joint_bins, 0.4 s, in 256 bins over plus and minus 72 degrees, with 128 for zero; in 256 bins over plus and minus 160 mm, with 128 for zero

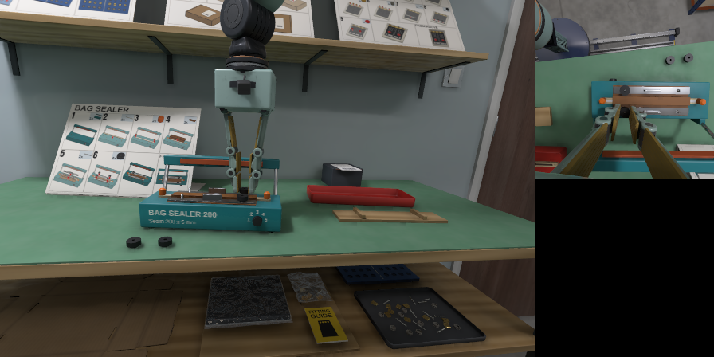R joints 44 30 115 0 35 -120, 513 -470 94, 0 0 -100, 97 -25 0, 22. Torso joints 25. Base. Camera 540 101 237, -14 -96 -23, -99 13 4

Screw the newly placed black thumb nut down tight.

128 128 128 128 128 187 24 128 128 128 128
